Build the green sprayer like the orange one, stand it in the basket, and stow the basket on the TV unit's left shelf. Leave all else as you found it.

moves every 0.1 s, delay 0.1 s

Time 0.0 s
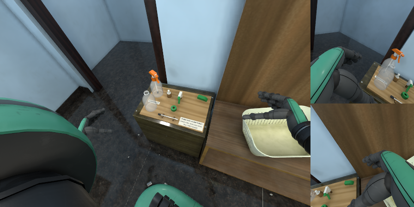C552 R568606316440553561570498571096t515488623i521606624m504606625r487607622l472604602e582592185 L420622326575547546542520411096t515512623i521394624m504394625r487393622l472396602e399563211 E535538

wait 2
Ri501500500r500489501l500498501
Ri502500500m501500500r500458494l502476507
Ri502500500m502500500r502437467l506446496
Rm502500500r503451448l507440468
Rl505463455
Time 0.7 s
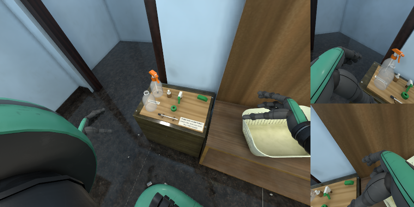C552 R568606316440553561570498571096t515488623i523605624m505606625r489549601l476561605e582592185 L420622326575547546542520411096t515512623i521394624m504394625r487393622l472396602e399563211 E535538

Rl501490466
hold
Rr500500498l500502495
Rr500501496l501501497
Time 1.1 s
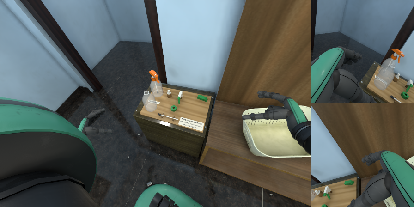C552 R568606316440553561570498571096t515488623i523606624m506606625r490539570l478539562e582592185 L420622326575547546542520411096t515512623i521394624m504394625r487393622l472396602e399563211 E535538

Rr500501496 Li501500500r500511501l500502501
Rr500500498l500500499 Li502500500m501500500r500542494l502524507
Rr500500499 Li502500500m502500500r502563467l506554496
Lr503549448l507560468
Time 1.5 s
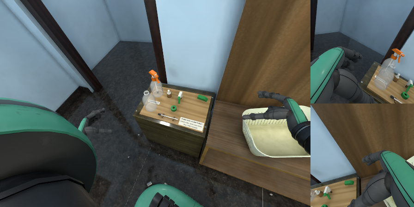C552 R568606316440553561570498571096t515488623i523606624m506606625r490540567l479539560e582592185 L420622326575547546542520411096t515512623i523395624m505394625r488439612l474425609e399563211 E535538

Ll505537455
Ll501510466
hold
Lr500500498l500498495
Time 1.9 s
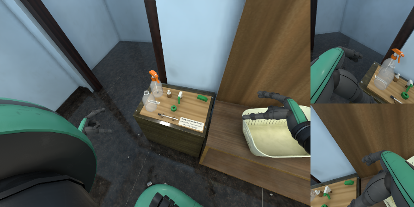C552 R568606316440553561570498571096t515488623i523606624m506606625r490540566l479539560e582592185 L420622326575547546542520411096t515512623i523394624m506394625r490460570l478462563e399563211 E535538

Lr500499496l501499497 B500503501
B501512505
Lr500500498l500500499 B503524509
Lr500500499 B504535514
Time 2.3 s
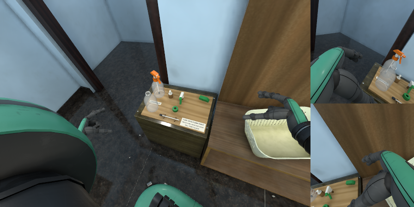C552 R568606316440552561570498571096t515488623i523606624m506606625r490540566l479539560e581592185 L420622326575547546542520412096t515512623i523394624m506394625r490460567l479461560e398563212 E535538

B504545518
B504553521
B505557522
B505560523
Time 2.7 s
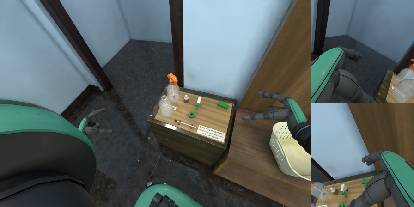C552 R568606316440553561570498571096t515488623i523606624m506606625r490540566l479539560e582592185 L420622326575547546542520412096t515512623i523394624m506394625r490460566l479461560e399563211 E535538

B505560524
B505558523
B505553521
B504547518
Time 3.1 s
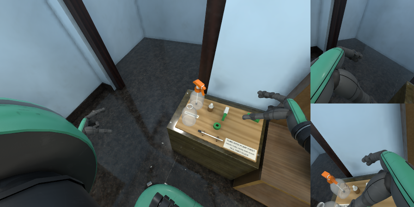C552 R568606316440553560570498571096t515488623i523606624m506606625r490540566l479539560e582592184 L421622326575547546542520411096t515512623i523394624m506394625r490460566l479461560e399563211 E535538

B503538515
B503528511
B502516507
hold
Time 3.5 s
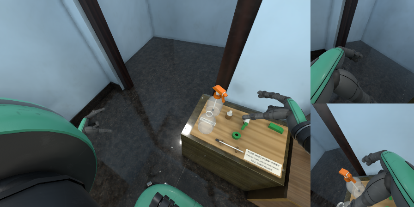C552 R569606316441553560570498571096t515488623i523606624m506606625r490540566l479539560e583592184 L421623325575547546542519411096t515512623i523394624m506394625r490460566l479461560e399563210 E535538

hold
hold
hold
hold
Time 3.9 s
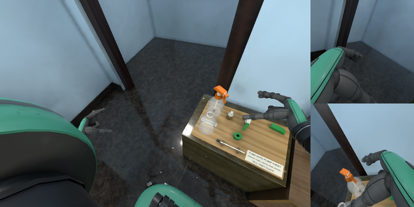C552 R568606316440553561570498571096t515488623i523606624m506606625r490540566l479539560e582592185 L420622326575547546542520411096t515512623i523394624m506394625r490460566l479461560e399563211 E535538

hold
hold
hold
R500505500e496507500 L500504500e498500502
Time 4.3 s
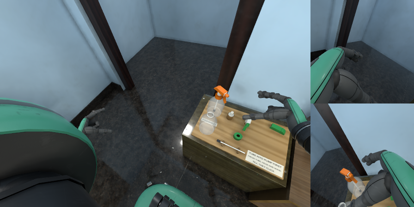C552 R568606316440553561570498571096t515488623i523606624m506606625r490540566l479539560e582592185 L420622326575547546542520411096t515512623i523394624m506394625r490460566l479461560e399563211 E535538

R500513500e492518501 L500511499e496502505
R500522500499500501500e490529501 L499519499499500501500e496507507
R500526500e490534502 L500525500e498511508
R500528500e491535501 L500527500e499515509
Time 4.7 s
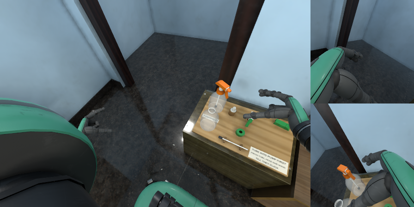C553 R566606313439553560570499572096t515488623i523606624m506606625r490540566l479539560e578591183 L418622322574548546542519412096t515512623i523394624m506394625r490460566l479461560e396557210 E535538

R500525500500500500500e493533502 L500524500e501515508
R501520500e495531502 L500520500e501513506
R501518500e496530502 L500518500e502512506
R500518500e496530502 L500518500e502512506
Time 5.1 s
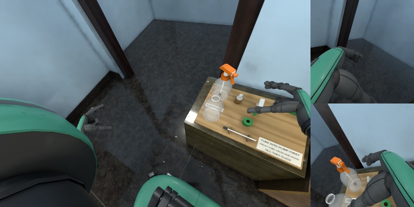C556 R561603308438553558569500573096t515488623i523606624m506606625r490540566l479539560e571593178 L413618314574548547544519412096t515512623i523394624m506394625r490460566l479461560e393549206 E535538

R500518500e495531502 L500519500e503513506
R500517500e494531503 L501518501e503513507
R500513500e494531504 L501515501e502510507
R500506500501500499500e495529505 L500509501501500499500e502506506
